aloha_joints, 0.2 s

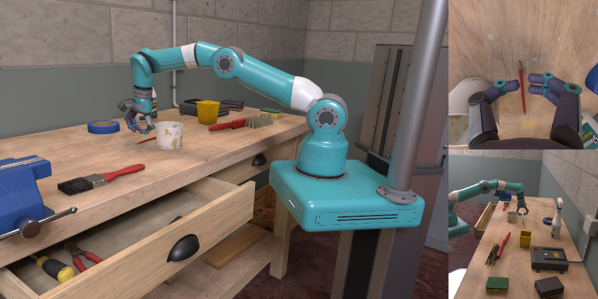R joints 27 61 40 -28 83 -9, 566 -273 917, 11 -13 -98, 75 -64 17, 11, tips 0 -12 106, 10 13 107, -10 13 107. Torso joints 529. Camera 478 843 1214, -16 -94 -30, -99 16 4
[0.468, 1.059, 0.702, -0.488, 1.442, -0.154, 0.10, 0.000, -0.012, 0.106, 0.010, 0.013, 0.107, -0.010, 0.013, 0.107, 0.529]

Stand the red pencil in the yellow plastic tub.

[0.470, 1.070, 0.730, -0.471, 1.393, -0.135, 0.18, 0.000, -0.017, 0.108, 0.010, 0.017, 0.109, -0.010, 0.016, 0.109, 0.529]
